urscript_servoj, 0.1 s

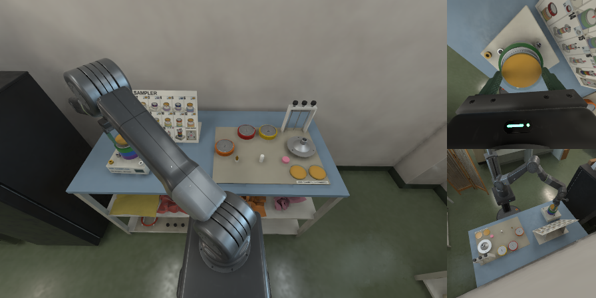R joints -53 63 48 0 69 -1, 521 503 948, 0 0 -100, 81 -59 0, 86. Torso joints 533. Base. Head 1 49. Camera -90 5 1571, 65 1 -76, 2 -100 0
servoj([-0.9226, 1.1023, 0.8446, 0.0019, 1.1972, -0.0215])
rq_move(55)
set_torso([0.533])
set_base([0.000, 0.000, 0.0000])
set_head([0.0180, 0.8593])

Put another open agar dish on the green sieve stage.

servoj([-0.9244, 1.1208, 0.8364, 0.0038, 1.1813, -0.0201])
rq_move(67)
set_head([0.0159, 0.8593])
